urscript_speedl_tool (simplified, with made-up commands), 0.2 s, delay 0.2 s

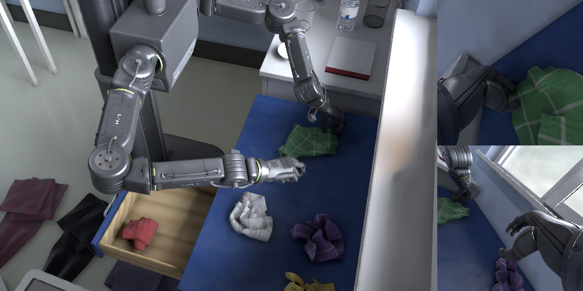R 167 956 683, 45 88 13, 85 -47 24, 36, tips 13 15 104, 20 63 105, 5 64 105, -8 34 55, -18 33 50. L 347 1095 967, 0 100 0, -100 0 1, 24, tips 12 -21 105, 17 -56 106, 3 -58 105, -11 -58 102, -24 -59 92. Base. Camera 1217, -2 77 64, 100 3 0

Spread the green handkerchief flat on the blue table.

right: speedl(in_tool([0.000, 0.000, 0.000, 0.00, 0.00, 0.00]), a=5)
right: rq_move(142)
right: set_thumb([0.000, 0.000, 0.000])
right: set_index([0.000, 0.000, 0.000])
right: set_middle([0.000, 0.000, 0.000])
right: set_ring([0.000, 0.000, 0.000])
right: set_little([0.000, 0.000, 0.000])
left: speedl(in_tool([0.002, 0.005, 0.000, 0.00, 0.00, 0.00]), a=5)
left: rq_move(228)
left: set_thumb([0.000, -0.012, 0.000])
left: set_index([0.000, 0.019, 0.001])
left: set_middle([0.000, 0.014, 0.000])
left: set_ring([0.000, 0.014, 0.000])
left: set_little([0.002, 0.014, 0.000])
set_base([0.000, 0.000, 0.00])
